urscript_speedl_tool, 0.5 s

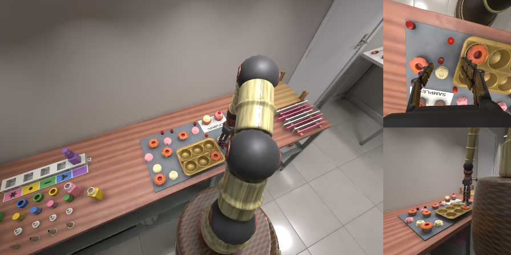R 220 949 588, -1 100 -1, -79 -1 -61, 77. Camera 1045, 0 81 59, 100 0 0

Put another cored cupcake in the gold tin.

speedl(in_tool([-0.026, -0.168, 0.029, 0.00, 0.00, 0.00]), a=5)
rq_move(107)
